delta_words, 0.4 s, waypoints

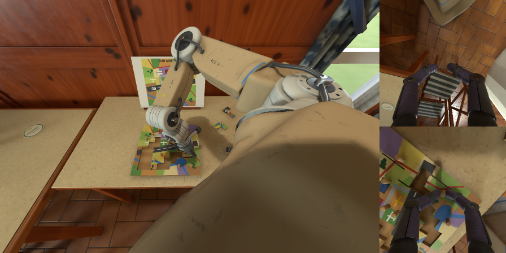R 7 562 287, 22 96 16, 59 0 -81, 7, tips 0 -12 146, 0 12 146. L -437 466 -200, 0 100 0, 37 0 -93, 18, tips 0 17 146, 0 -17 146. Base. Head -51 52. Camera 614, 0 79 62, 100 0 0

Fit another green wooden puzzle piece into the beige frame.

R right 2 away 1 close 7t500509496i500485494 L right 0t500500500i500500500 E501500
